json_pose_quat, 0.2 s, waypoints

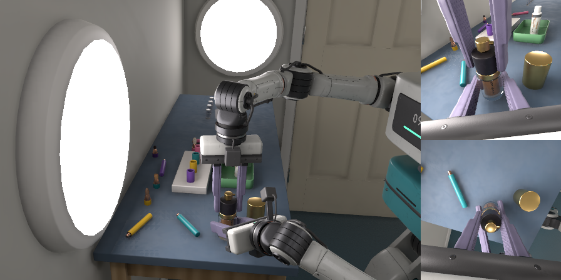R 559 -18 84, 0 -1 -100, -100 3 0, 39. L 563 -26 26, 31 -85 -42, -94 -35 0, 43. Base. Camera 703 761 590, -12 -91 -40, -99 12 2
{"right": {"position": [0.559, -0.018, 0.084], "rotation": [0.002, 0.695, -0.719, 0.002], "gripper": 0.039}, "left": {"position": [0.563, -0.026, 0.026], "rotation": [0.307, 0.692, -0.482, 0.441], "gripper": 0.043}, "base": [0.000, 0.000, 0.000]}

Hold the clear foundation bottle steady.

{"right": {"position": [0.560, -0.018, 0.085], "rotation": [0.002, 0.624, -0.782, -0.002], "gripper": 0.033}, "left": {"rotation": [0.304, 0.696, -0.474, 0.447], "gripper": 0.033}}
